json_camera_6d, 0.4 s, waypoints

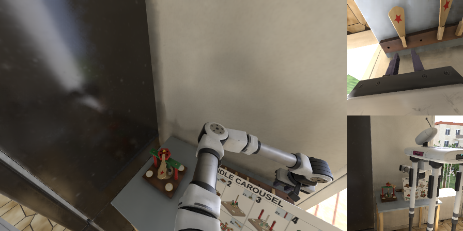R 514 338 580, 12 67 73, -87 -29 41, 32. Base. Camera 1485, 0 -81 -58
{"arm": {"position": [0.514, 0.338, 0.580], "rotation": [-0.486, 0.680, -0.549, -0.866, -0.290, 0.408], "gripper": 0.032}, "base": [0.000, 0.000, 0.000]}

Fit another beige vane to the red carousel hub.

{"arm": {"position": [0.513, 0.395, 0.621], "rotation": [-0.486, 0.680, -0.549, -0.866, -0.289, 0.408], "gripper": 0.032}, "base": [0.000, 0.000, 0.000]}
